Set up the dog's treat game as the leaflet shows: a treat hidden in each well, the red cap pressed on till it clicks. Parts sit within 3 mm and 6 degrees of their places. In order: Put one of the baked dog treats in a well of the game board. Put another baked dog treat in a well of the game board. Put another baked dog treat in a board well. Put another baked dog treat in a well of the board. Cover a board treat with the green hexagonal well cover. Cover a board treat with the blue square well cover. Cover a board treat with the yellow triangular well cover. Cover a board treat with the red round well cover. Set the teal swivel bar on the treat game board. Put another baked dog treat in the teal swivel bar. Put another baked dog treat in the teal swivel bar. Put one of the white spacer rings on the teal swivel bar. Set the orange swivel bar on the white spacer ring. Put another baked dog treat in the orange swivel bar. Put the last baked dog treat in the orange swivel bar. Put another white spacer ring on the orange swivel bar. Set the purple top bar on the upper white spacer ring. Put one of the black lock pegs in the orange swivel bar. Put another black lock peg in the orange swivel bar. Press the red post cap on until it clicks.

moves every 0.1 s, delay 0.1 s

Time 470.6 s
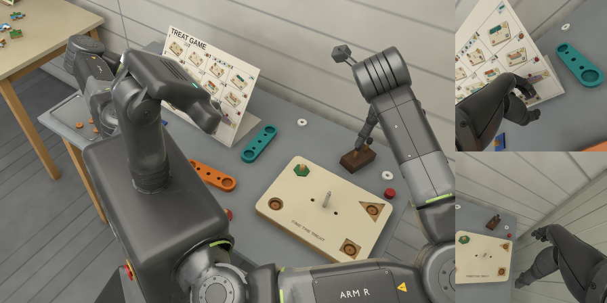C549 R582639383500600500584500554096t515488623i521606624m504606625r487607622l472604602e582622299 L486730476500600501451501413031t515476625i524430626m506430625r490460566l479461560e400653463

L448499524e458492461
L448499525500498500500e463492461
L448500524500497500500e470491464
L449500524500497500500e477487469
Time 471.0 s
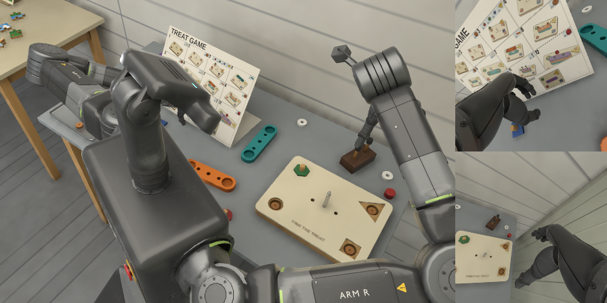C549 R582639383500600500584500554096t515488623i521606624m504606625r487607622l472604602e582622299 L464730485500600501453501412031t515476625i524430626m506431625r490460566l479461560e382649447

L450500523e484486474
L455500521500498500500
L464500517
L475499512500498501500
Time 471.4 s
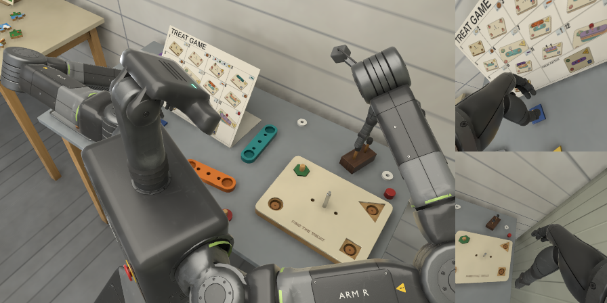C549 R582639383500600500584500554096t515488623i521606624m504606625r487607622l472604602e582622299 L444731494500600500456501410031t515476625i524430626m506430625r490460566l479461560e375644436

L488499506
L496499502
L501499500500500500500
L501499499
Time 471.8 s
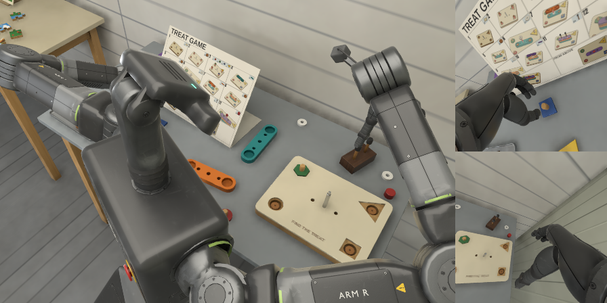C549 R582638383500600500584500554096t515488623i521606624m504606625r487607622l472604602e582622299 L437731498500600500457500409031t515476625i524430626m506430625r490460566l479461560e374641434

hold
L501504499
L502512500
L502520500
L501525500
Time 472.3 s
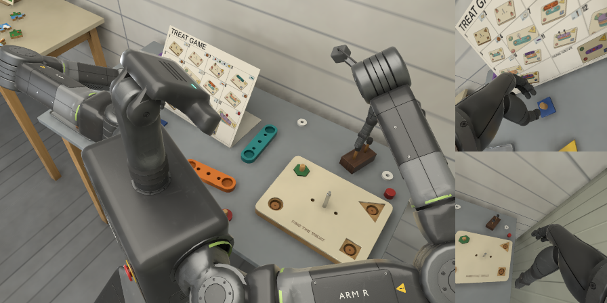C549 R582638383500600500584500554096t515488623i521606624m504606625r487607622l472604602e582622299 L437734497500600500457500410031t515476625i524430626m506430625r490460566l479461560e374642435

L501525499
L501521500
L501515499
L501511499
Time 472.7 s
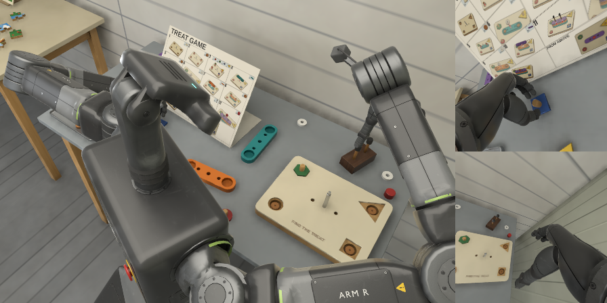C549 R582638383500600500584500554096t515488623i521606624m504606625r487607622l472604602e582622299 L437744498500600500457500410031t515476625i524430626m506430625r490460566l479461560e375648438

L501507499
hold
hold
hold
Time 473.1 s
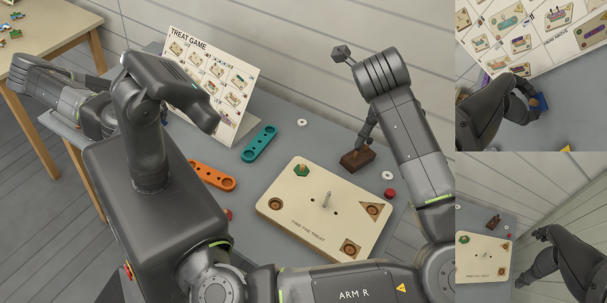C549 R582638383500600500584500554096t515488623i521606624m504606625r487607622l472604602e582622299 L437746498500600500457500410031t515476625i524430626m506430625r490460566l479461560e376650439

Lt500494500i500506500m500505500
hold
Lt500494500i500507500m500505500
Lt500495500i500507500m500506500
Lt500496500i500507500m500505500
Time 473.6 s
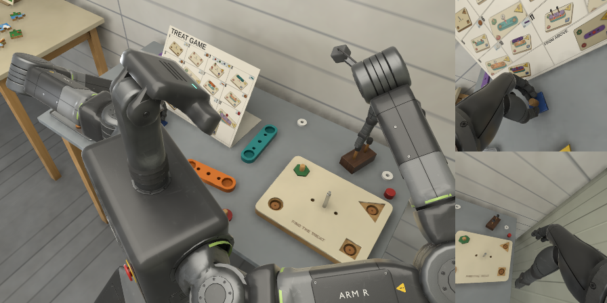C549 R582638383500600500584500554096t515488623i521606624m504606625r487607622l472604602e582622299 L437746498500600500457500410019t515470625i524437626m506436626r490460566l479461560e376650439

Lt500495500i500507500m500506500
Lt500495500i500507500m500506500
Lt500498499i500503499m500501499
Lt501494498i499504498m500502498r500500499l500500499
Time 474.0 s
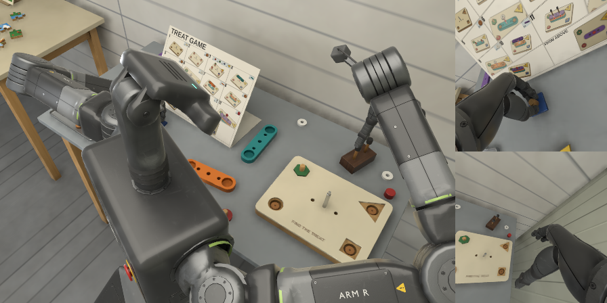C549 R582638383500600500584500554096t515488623i521606624m504606625r487607622l472604602e582622299 L437746498500600500457500410010t515467625i525443627m506441626r490460566l479461560e376650439

Lt501489496i498504497m500504497r500500497l500500497
Lt501490497m500504498l501500497
Li499505498r500500497
Lr500500497l501499497
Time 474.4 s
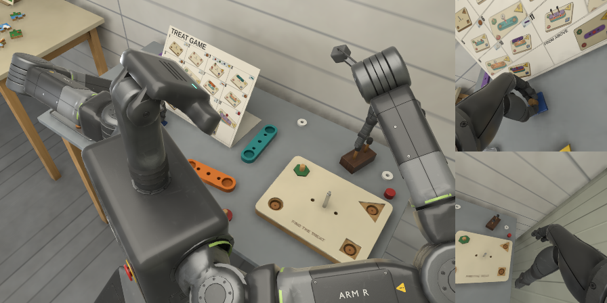C549 R582638383500600500584500554096t515488623i521606624m504606625r487607622l472604602e582622299 L437746498500600500457500410009t515466624i524443625m506441625r490460563l479461557e376650439

hold
Lr500500497
Lr500500497l500500498
hold
hold
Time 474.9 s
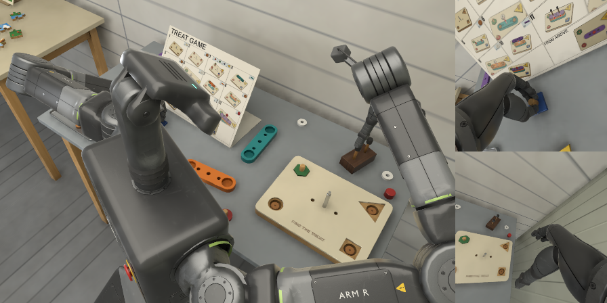C549 R582638383500600500584500554096t515488623i521606624m504606625r487607622l472604602e582622299 L437746498500600500457500410009t515466624i524444625m506441625r490460560l479460554e376650439

L502499499r500499498l500499498
hold
hold
Lr499499499l500499499
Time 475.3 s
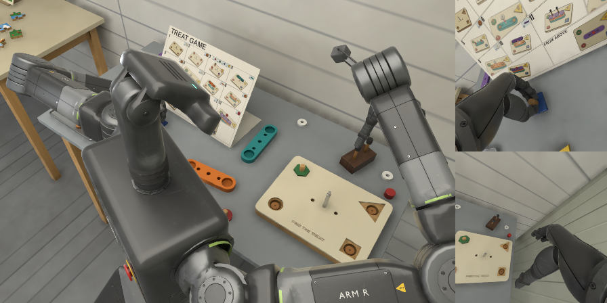C549 R582638383500600500584500554096t515488623i521606624m504606625r487607622l472604602e582622299 L437746497500600500457500409009t515466624i524444625m506441625r490459557l479459551e376650439

hold
L501498500
L501491500r500498499
L504482498500501500500
L514477490500504500500e497491495
L527477481500507500500e499494498
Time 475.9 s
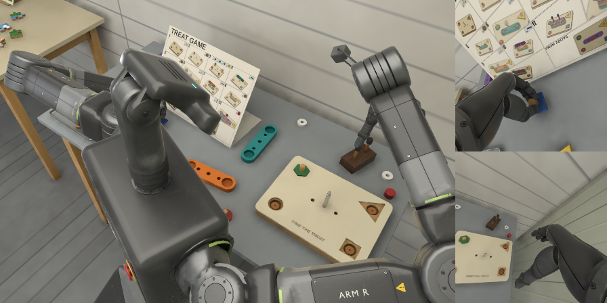C549 R582638383500600500584500554096t515488623i521606624m504606625r487607622l472604602e582622299 L439742497500600500456500410009t515466624i524444625m506441625r490457556l478458551e376648438

L539481474500511500500e504499505
L547488470500513500500e509503513
L551492467500514500500e513508518
L552495467500514500500
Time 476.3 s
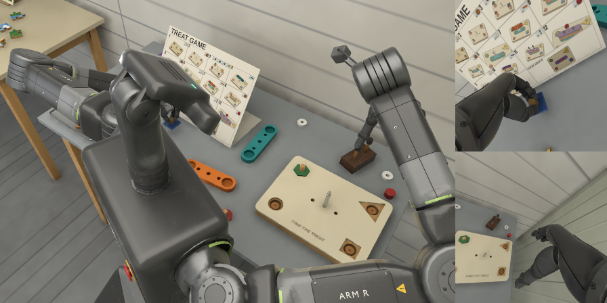C549 R582638383500600500584500554096t515488623i521606624m504606625r487607622l472604602e582622299 L454736487500600501443501418009t515466624i524444625m506441625r490457556l478458551e377647440

L550496467500514500500
L551496466500514500500
L550496466500514500500
L550496467500514500500
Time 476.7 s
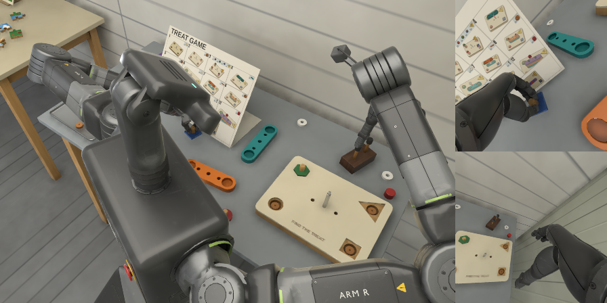C549 R582639383500600500584500554096t515488623i521606624m504606625r487607622l472604602e582622299 L475734474500600501429501430009t515466624i524444625m506441625r490457556l478458551e385651450

L550496466500514500500
L550496465500514500500
L549496465500514500500
L549496464500514500500
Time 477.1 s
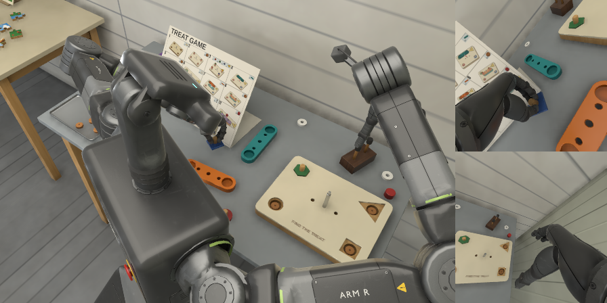C549 R582639383500600500584500554096t515488623i521606624m504606625r487607622l472604602e582622299 L495733461500600501416500445009t515466624i524444625m506441625r490457556l478458551e401654463

L548496463500514500500e559506523
L548495462500514500500e560503520
L547495462500514500500e561502515
L546496461500515500500e561502510
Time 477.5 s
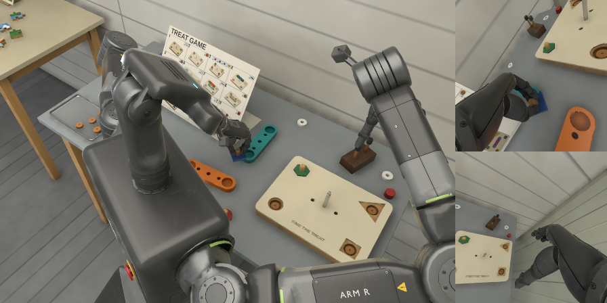C549 R583639383500600500584500554096t515488623i521606624m504606625r487607622l472604602e582622299 L514732446500600501407500463009t515466624i524444625m506441625r490457556l478458551e423656473

L545496461500514499500e561503504
L544495459500514499500t502491497m500505498e561501500
L543495459500514500500
L543495458500514500500
